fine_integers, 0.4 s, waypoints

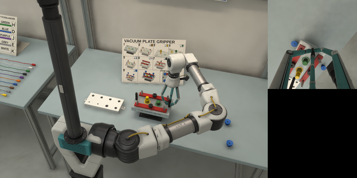R 549 -276 117, -4 3 -100, -100 -1 4, 9, tips 0 -9 199, 10 7 199, -10 6 200. Base. Camera -538 -441 1246, 69 24 -68, 31 -95 -2
54851,-27618,11708,22301,-21994,-745,880,0,-851,19890,1046,653,19899,-971,628,19963,0,0,0

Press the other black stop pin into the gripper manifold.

54848,-27541,13099,22381,-21912,-771,1435,0,-1191,19877,1207,790,19904,-1269,794,20005,-4,7,2
